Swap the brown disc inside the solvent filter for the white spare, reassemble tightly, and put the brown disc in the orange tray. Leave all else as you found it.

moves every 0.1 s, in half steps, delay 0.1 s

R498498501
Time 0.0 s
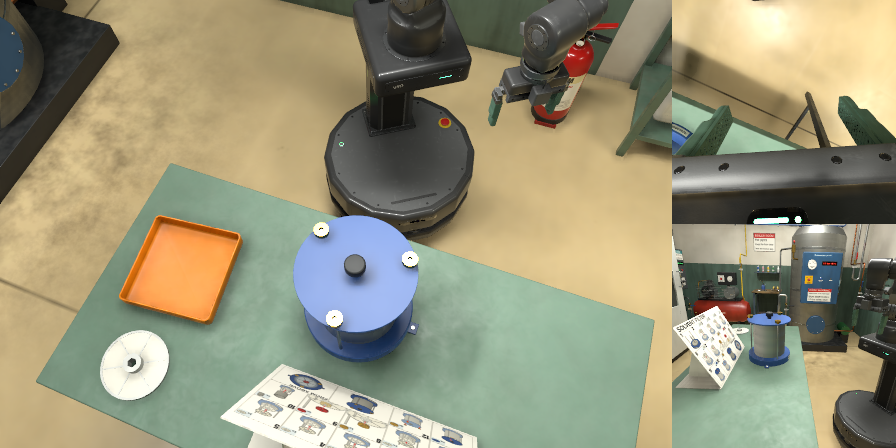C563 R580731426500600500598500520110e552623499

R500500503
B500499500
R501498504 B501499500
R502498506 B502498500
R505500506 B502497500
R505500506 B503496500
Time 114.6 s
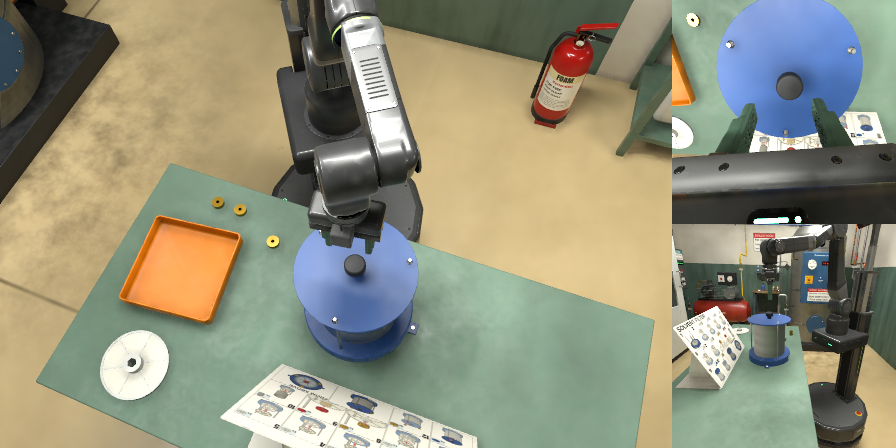C563 R494715345500600500595500470057e492624431

R498588501
R500562503
R500544503
R500526503500500500460
R498512501500502500460
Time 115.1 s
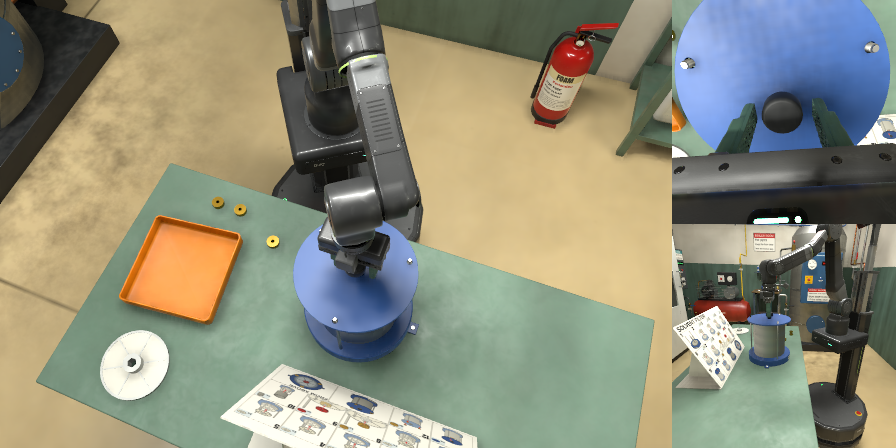C563 R494734345500600500593500463057e493627424

R500502503498500501460
R500498503
R501496502499500498461
hold
hold
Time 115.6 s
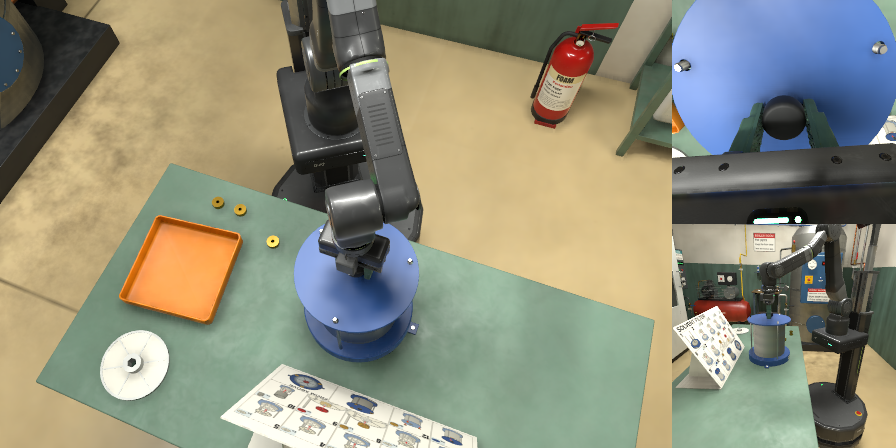C563 R494735345500600500593500463039e493627424

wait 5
R500496503
R498494504
hold
hold
R500494503500500500500
hold
R501490502
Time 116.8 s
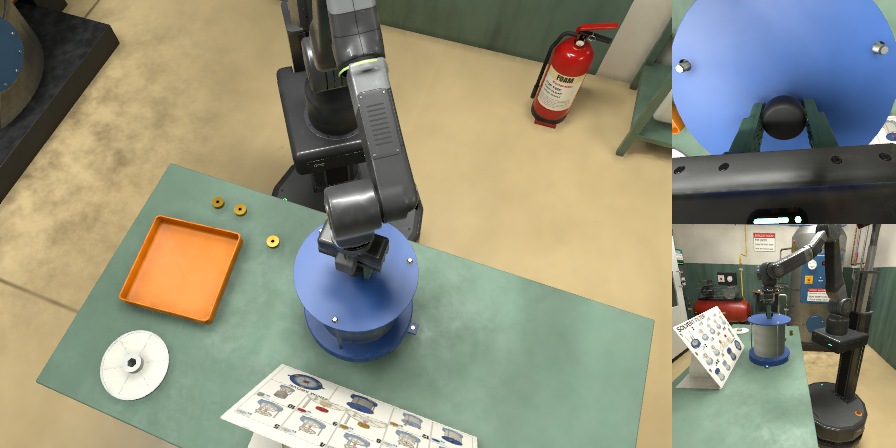C563 R494735346500600500593500463039e493627424

R501472502
R503448500
R514426499
R535410496
R573424490500502500500
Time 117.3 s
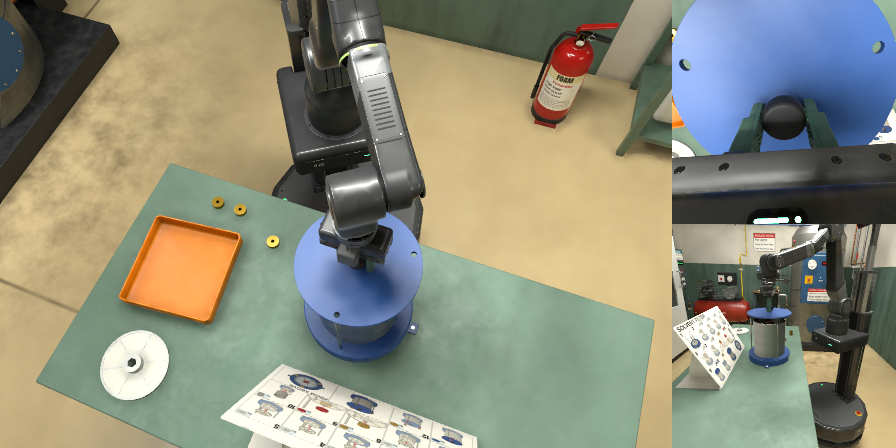C563 R497721345500600500593500463039e493625430

R605450486
R619472482500502500500
R621482483
R619500485499502498500
R616520484
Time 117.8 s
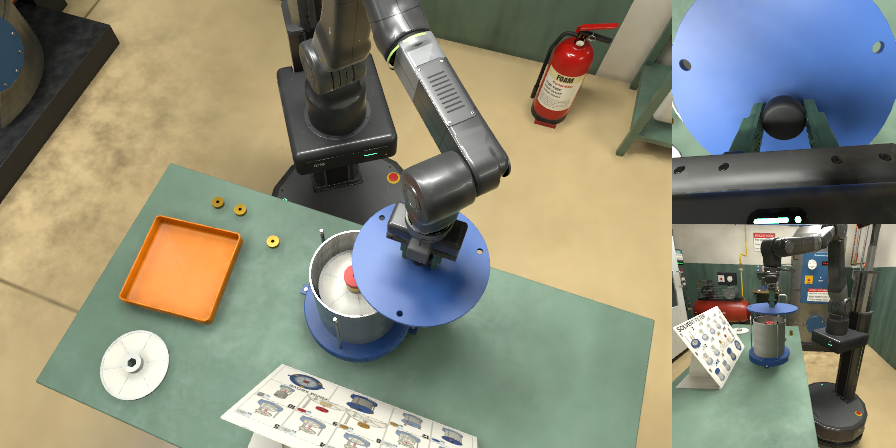C563 R528715340500600500592500460039e504628425

R612540485
R605554486499502498500
R593570487
R580584489500502500500
R562598493
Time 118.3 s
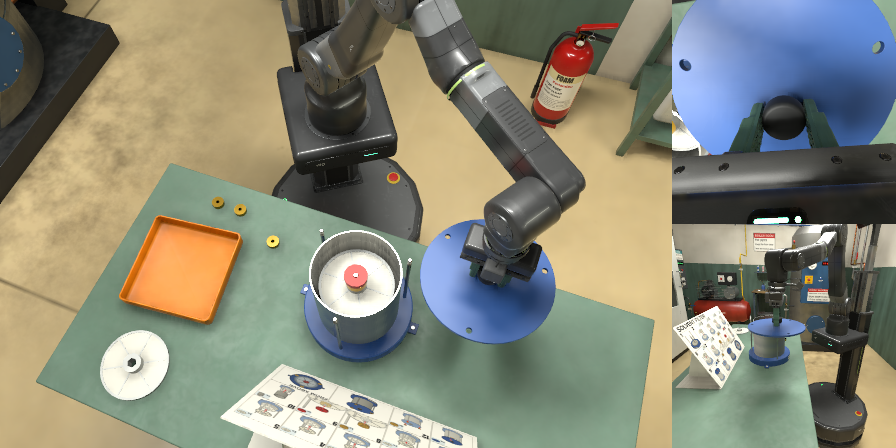C563 R556732337500600500591500459039e520638415

R544606494
R523612497499502498500
R507616500
R498620501500502500500
R494618502
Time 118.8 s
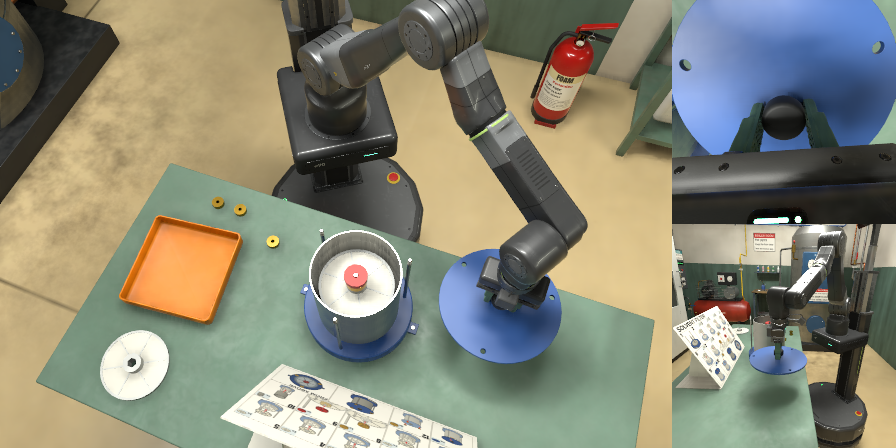C563 R563764335500600500591500458039e531651404

R494604502500502500500
R494584502
R495558504
R497536502
R497524502
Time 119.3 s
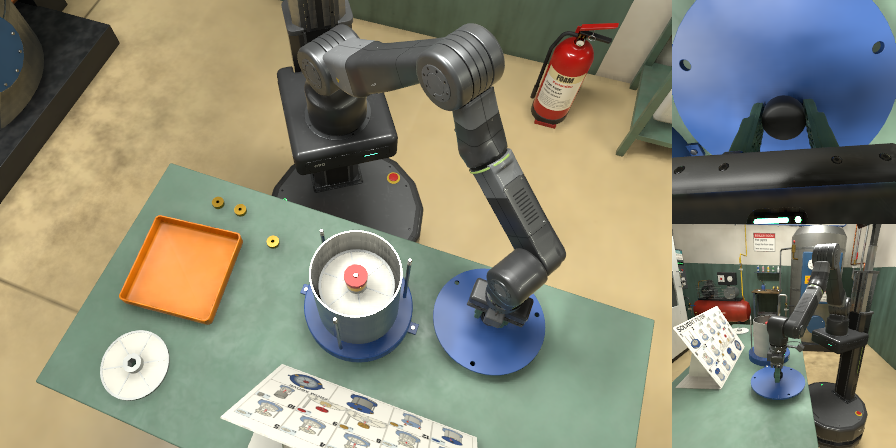C563 R562786336500600500590500457039e536662397

R496520501
R496510501
R498498501
hold
hold
